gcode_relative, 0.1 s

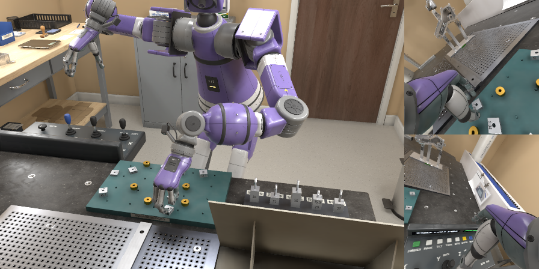R 350 -332 272, 0 0 -100, 95 -30 0, 96, tips 15 -12 123, 21 106 124, 4 106 125, -13 107 122. L 594 162 51, 0 0 -100, -100 -1 0, 33, tips 15 -23 125, 24 -70 125, 6 -71 125, -10 -40 66. Camera 1225 640 695, -76 -44 -48, -50 87 -1

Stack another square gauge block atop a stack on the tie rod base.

T2 G91 G1 X0.0 Y0.2 Z-5.0 A0.5 B0.1 C0.5 S32.5
